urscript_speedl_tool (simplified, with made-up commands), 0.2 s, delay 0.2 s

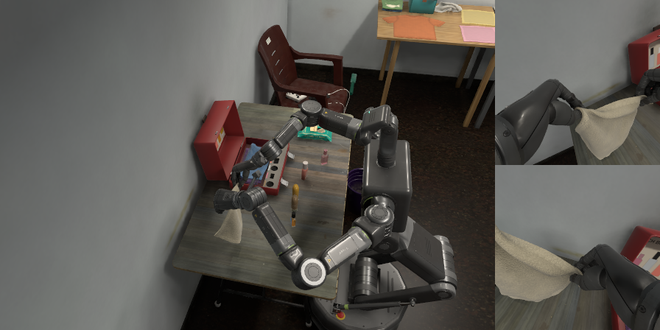R -94 1302 1171, -24 87 -43, -95 -12 28, 0, tips 17 41 125, 22 54 126, 4 49 126, -13 47 122, -27 49 110. L -132 1202 999, -10 93 35, 94 21 -29, 0, tips 15 -40 125, 21 -51 126, 8 -51 126, -13 -47 122, -28 -49 109. Base. Camera 2257, -3 71 71, 100 4 0

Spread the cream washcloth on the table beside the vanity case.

right: speedl(in_tool([-0.022, 0.001, -0.091, -0.10, -0.39, -0.02]), a=5)
right: rq_move(255)
right: set_thumb([0.000, 0.000, 0.000])
right: set_index([0.000, 0.000, 0.000])
right: set_middle([0.000, 0.000, 0.000])
right: set_ring([0.000, 0.000, 0.000])
right: set_little([0.000, 0.000, 0.000])
left: speedl(in_tool([-0.004, 0.022, 0.058, 0.00, -0.21, -0.11]), a=5)
left: rq_move(254)
left: set_thumb([0.000, 0.000, 0.000])
left: set_index([0.000, 0.000, 0.000])
left: set_middle([0.000, 0.000, 0.000])
left: set_ring([0.000, 0.000, 0.000])
left: set_little([0.000, 0.000, 0.000])
set_base([0.000, 0.000, 0.00])
